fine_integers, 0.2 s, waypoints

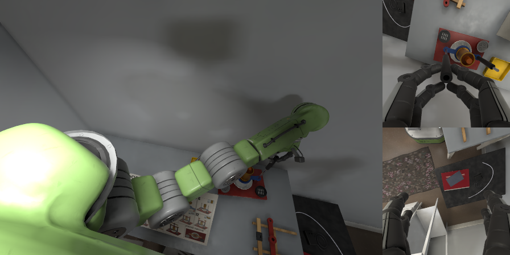R 206 -561 265, 0 0 -100, 100 1 0, 126, tips 18 -74 147, 18 74 147, -18 74 147, -18 -74 147. L 546 -133 291, 1 0 -100, -55 83 0, 13, tips 18 14 147, 18 -15 147, -18 -9 145, -18 9 145. Base. Head 28 50. Camera 101 33 867, 56 30 -77, 47 -88 0
20584,-56133,26522,-22107,-22316,36,12610,1842,-7385,14667,1842,7369,14672,-1842,7369,14672,-1842,-7368,14672,54632,-13336,29106,-9083,30001,-11,1250,1819,1383,14690,1842,-1467,14660,-1842,-890,14493,-1842,858,14463,0,0,0,4875,8755

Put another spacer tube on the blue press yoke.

20592,-56135,26517,-22114,-22322,47,12610,1842,-7381,14669,1842,7362,14675,-1842,7362,14675,-1842,-7362,14675,54666,-13285,28523,-9085,29995,-23,0,1819,1025,14564,1842,-903,14453,-1842,-888,14501,-1842,891,14477,-3,-12,-2,4855,8746
